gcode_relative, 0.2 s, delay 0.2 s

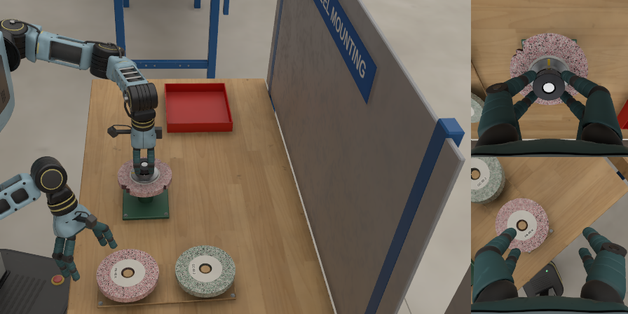R 511 -328 157, 39 -17 -90, -41 -91 0, 98, tips 19 -57 131, 19 57 131, -19 58 131, -19 -57 131. L 528 26 145, 0 0 -100, -30 95 0, 35, tips 19 24 130, 19 -27 131, -19 -27 131, -19 25 131. Base. Camera 917 -1114 1199, -9 76 -65, 98 19 8

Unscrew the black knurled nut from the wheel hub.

T1 G91 G1 X0.0 Y0.0 Z0.0 A0.0 B0.0 C0.0 S98.0
T2 G91 G1 X0.2 Y0.0 Z-0.7 A0.0 B0.0 C-25.3 S46.0
T2 M100 (middle) 0.0 1.5 0.5
